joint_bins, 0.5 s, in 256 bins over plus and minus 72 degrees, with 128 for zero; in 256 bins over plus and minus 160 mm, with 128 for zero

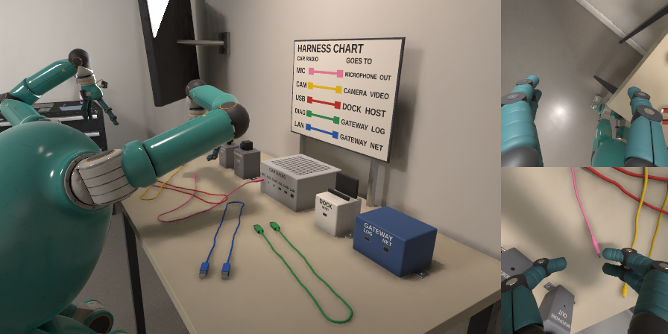R joints 134 44 -74 90 -73 99 127, 496 -8 64, -2 -2 -100, -64 76 0, 47, tips 0 -33 130, 12 31 131, -12 32 130. L joints 141 125 -65 126 -67 111 -35, 340 419 164, 24 9 -97, 33 -94 0, 126, tips 0 75 145, 12 -74 147, -12 -74 147. Torso joints 305. Base. Camera -184 -991 432, 65 69 -31, 73 -68 0

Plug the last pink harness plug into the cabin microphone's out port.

125 120 129 127 123 126 101 95 128 128 128 128 128 128 128 128 128 128 128 128 128 128 128 128 255 128 128 128 128 128 128 128 128 128 128 128 128 128
